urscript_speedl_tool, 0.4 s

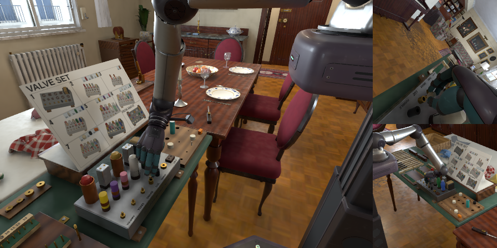R -102 447 498, -21 94 -26, 0 -27 -96, 8, tips 15 36 124, 24 58 125, 6 59 125, -10 43 56, -22 42 51. Base. Camera 558, 1 49 87, 100 -2 0

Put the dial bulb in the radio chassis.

speedl(in_tool([-0.001, 0.000, 0.000, 0.00, 0.00, 0.00]), a=5)
rq_move(255)
set_thumb([0.000, 0.003, -0.001])
set_index([0.000, 0.000, 0.000])
set_middle([0.001, 0.001, 0.000])
set_ring([0.000, 0.000, 0.000])
set_little([0.000, 0.000, 0.000])
set_base([0.000, 0.000, 0.000])
